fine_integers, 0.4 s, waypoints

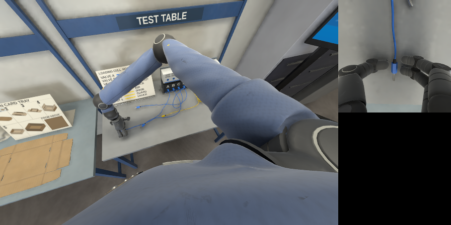R 582 212 7, 0 1 -100, -100 2 0, 27, tips 0 -25 158, 15 24 160, -15 24 160. Base. Head -17 57. Camera 125 -22 849, 51 -16 -84, -29 -96 0
58164,21226,708,-21911,22451,46,2664,0,-2531,15838,1517,2368,16015,-1517,2397,16021,0,0,0,-2988,10009

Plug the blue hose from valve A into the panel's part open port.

58220,21315,629,-21910,22449,42,1434,0,-1931,15838,1517,1673,16020,-1517,1697,16020,-12,2,0,-2968,9998
